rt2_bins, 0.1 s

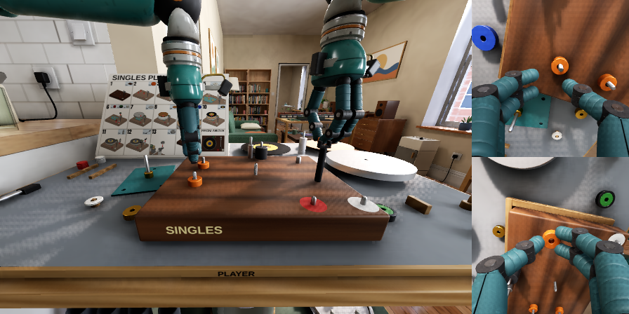R 492 -171 122, -2 0 -100, -97 -26 2, 11, tips 0 -15 145, 12 14 146, -12 12 147. L 491 85 89, 3 -1 -100, -96 -29 -3, 27, tips 0 23 145, 12 -22 147, -12 -22 147. Base. Head 0 19. Camera 192 0 178, 95 0 -32, 0 -100 0

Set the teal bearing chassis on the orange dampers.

0 123 144 132 128 128 128 255 128 128 128 128 128 128 128 128 128 130 131 128 130 127 152 200 128 128 128 128 128 128 128 128 128 128 128 128 128 128
